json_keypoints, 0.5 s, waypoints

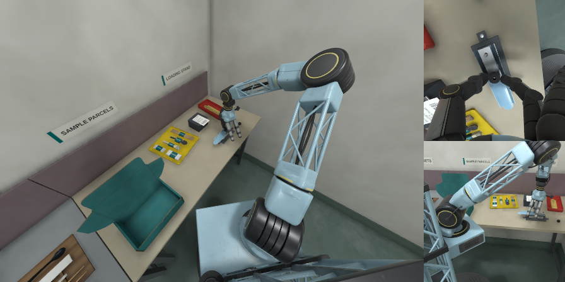R 724 -23 82, 0 0 -100, -93 -37 0, 25, tips 0 -25 176, 30 124 157, 0 23 178, -30 124 158. Camera 16 191 819, 63 -10 -77, -15 -99 0
{"arm": {"points": [723.6, -23.0, 202.0, 744.6, -14.6, 82.0, 702.6, -31.3, 82.0], "thumb": [0.0, -25.3, 176.1], "index": [30.3, 124.5, 157.2], "middle": [0.0, 23.2, 178.1], "ring": [-30.3, 124.0, 157.7]}}

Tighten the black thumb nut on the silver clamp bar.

{"arm": {"points": [723.3, -23.5, 202.0, 735.0, -22.0, 82.0, 711.8, -24.7, 82.0], "thumb": [0.0, -0.5, 165.6], "index": [30.3, 117.5, 163.2], "middle": [0.0, -12.6, 161.4], "ring": [-30.3, 118.0, 162.7]}}
